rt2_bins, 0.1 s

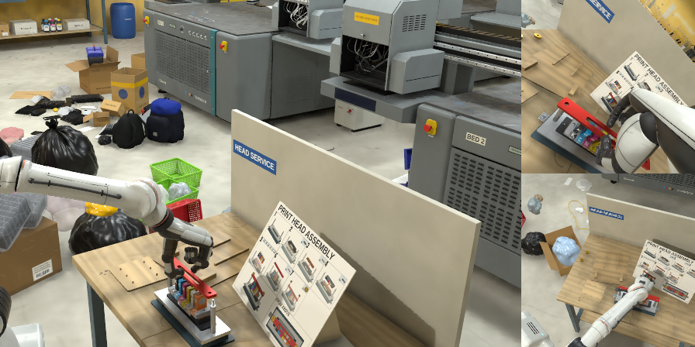R 570 -17 147, -1 -8 -100, 97 25 -3, 10, tips 26 45 155, 26 87 157, 9 64 89, -14 61 80, -31 59 72. Base. Camera 229 -1426 1055, 33 86 -39, 94 -35 3

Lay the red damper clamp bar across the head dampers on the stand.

0 129 129 128 128 128 128 255 128 128 128 128 128 128 128 128 128 128 128 128 128 128 128 128 128 128
